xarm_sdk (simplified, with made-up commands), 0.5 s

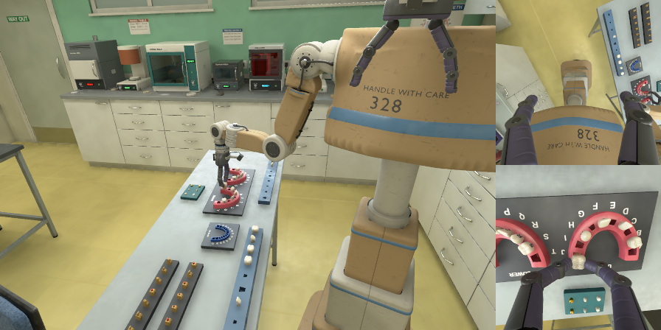R -2 -633 59, 7 2 -100, 97 24 7, 15, tips 0 -16 145, 0 16 145. L 281 -43 575, 0 0 -100, 0 -100 0, 126, tips 0 75 146, 0 -74 147. Base. Camera 839 -35 679, -77 -44 -46, -48 88 -3
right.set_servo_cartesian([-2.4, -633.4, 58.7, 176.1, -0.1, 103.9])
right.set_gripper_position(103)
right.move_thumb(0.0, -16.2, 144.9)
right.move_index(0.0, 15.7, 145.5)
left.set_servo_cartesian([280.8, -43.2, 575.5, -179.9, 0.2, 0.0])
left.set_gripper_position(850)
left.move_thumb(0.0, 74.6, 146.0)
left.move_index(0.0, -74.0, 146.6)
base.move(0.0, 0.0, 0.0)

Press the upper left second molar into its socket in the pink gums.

right.set_servo_cartesian([-2.1, -631.3, 34.9, 176.2, 0.0, 103.9])
right.set_gripper_position(3)
right.move_thumb(0.0, 9.9, 131.4)
right.move_index(0.0, -20.8, 123.9)
left.set_servo_cartesian([280.6, -41.2, 575.5, -179.9, 0.1, 0.0])
